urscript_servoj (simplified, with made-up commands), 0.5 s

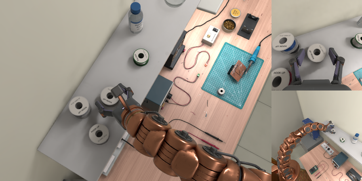R joints -16 9 3 14 -32 17 -146, 768 43 557, 79 -18 -59, -22 -97 0, 74. Torso joints 640. Camera 561 187 1366, 19 -24 -95, -80 -60 0
servoj([-0.2769, 0.1495, 0.0486, 0.2440, -0.5582, 0.2947, -2.5541])
rq_move(58)
set_torso([0.640])

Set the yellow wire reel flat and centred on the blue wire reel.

servoj([-0.2744, 0.1509, 0.0486, 0.2457, -0.5591, 0.2909, -2.5494])
rq_move(114)
